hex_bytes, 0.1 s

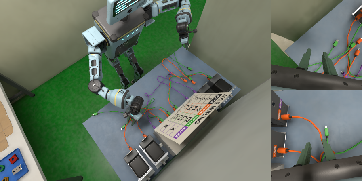R -112 1092 267, -30 87 -39, -79 0 61, 31. L 381 1026 903, 41 91 -11, -25 0 -97, 31. Base. Camera 1198, -6 90 43, 100 7 0

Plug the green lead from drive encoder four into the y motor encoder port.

80287A8CC79F7FE8AEB6E800800800800800800B78800800800
